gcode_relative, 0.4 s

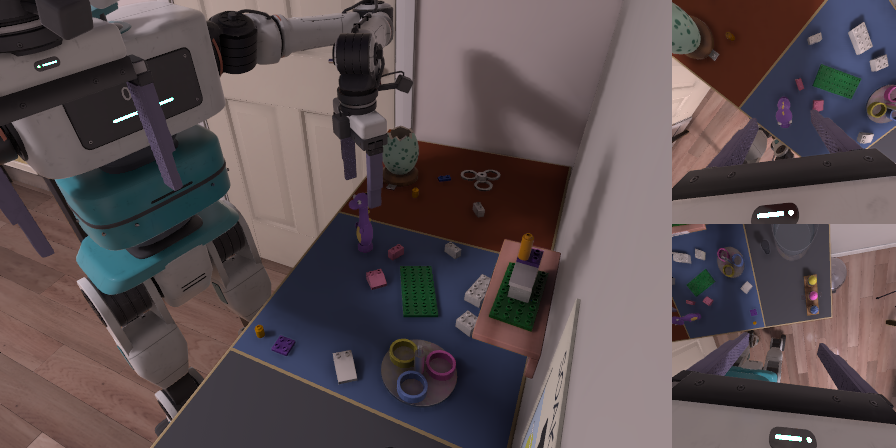R 390 -153 1211, 0 0 -100, 0 -100 0, 128. L 322 293 964, 0 0 -100, 92 -38 0, 98. Base. Camera 829 -240 1472, -58 52 -63, 71 70 -8

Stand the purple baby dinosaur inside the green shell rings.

T2 G91 G1 X0.8 Y0.2 Z-27.1 A0.0 B0.0 C0.0 S60.2
